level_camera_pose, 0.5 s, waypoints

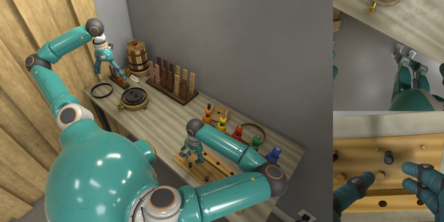R 84 827 472, 0 100 1, -71 0 70, 34, tips 0 -26 145, 12 25 147, -12 25 147. L -307 553 788, 0 100 0, 94 -1 -33, 126, tips 0 75 145, 12 -74 147, -12 -74 147. Base. Camera 1726, -4 72 69, 100 5 0
R521707368500600501429500570034t500500500i500500500m500500500 L423638447500600500594499467126t500500500i500500500m500500500 B500500500

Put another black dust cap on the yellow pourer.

R520712366500600500429500570034i500501501m500499501 L423638447500600500594500467126
